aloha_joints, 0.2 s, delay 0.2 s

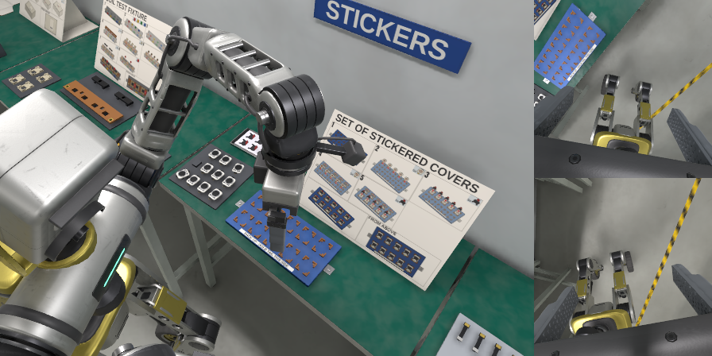R joints 157 41 -121 97 -41 103 -132, 347 -207 398, 0 0 -100, 0 -100 0, 110. L joints 152 19 -121 78 -34 100 -132, 391 102 419, 0 0 -100, 0 -100 0, 110. Torso joints 376. Base. Camera 439 -234 899, -15 63 -76, 98 22 0
[2.659, 0.327, -2.116, 1.360, -0.585, 1.749, -2.312, 1.00, 2.747, 0.708, -2.116, 1.686, -0.718, 1.804, -2.309, 1.00, 0.376, 0.000, 0.000, 0.000]

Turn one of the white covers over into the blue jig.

[2.661, 0.327, -2.115, 1.363, -0.585, 1.749, -2.310, 1.00, 2.750, 0.710, -2.115, 1.689, -0.717, 1.805, -2.307, 1.00, 0.376, 0.094, 0.000, -0.001]
